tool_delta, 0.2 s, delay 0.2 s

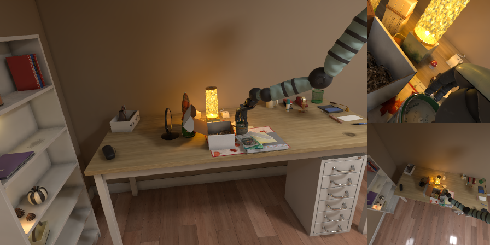R 307 599 1350, 0 100 0, -35 0 94, 77, tips 15 1 126, 25 92 126, 5 93 126, -15 90 122, -37 89 109. Base. Camera 1439, -4 38 92, 100 9 0

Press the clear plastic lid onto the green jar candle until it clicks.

R500499505500500500485t500517501i499490501m500492500r500500500l500500500 B500500500
